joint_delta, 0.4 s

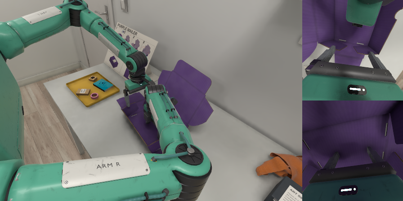R joints 76 14 -97 85 77 -79 70, 575 8 15, 0 0 -100, 5 -100 0, 92. L joints 97 34 -114 103 89 -69 -18, 566 145 93, 3 0 -100, -100 -6 -3, 110. Torso joints 640. Base. Camera 294 -460 660, 37 66 -65, 88 -47 2

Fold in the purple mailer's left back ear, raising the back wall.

R491492487483495497500501 L486497499480518499478460 T498 B500500500
